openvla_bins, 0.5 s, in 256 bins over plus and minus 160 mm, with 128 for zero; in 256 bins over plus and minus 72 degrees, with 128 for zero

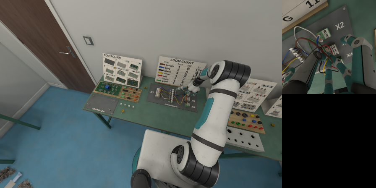R 464 -1 987, 0 56 83, -8 83 -55, 0, tips 0 -9 147, 59 -19 147, 5 4 144, -6 6 145, -110 -35 131. Base. Camera 1760, 0 -55 -83

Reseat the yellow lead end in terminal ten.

127 122 131 128 128 128 0 128 128 128 128 128 128 128 128 128 128 128 128 128 128 128 128 128 128
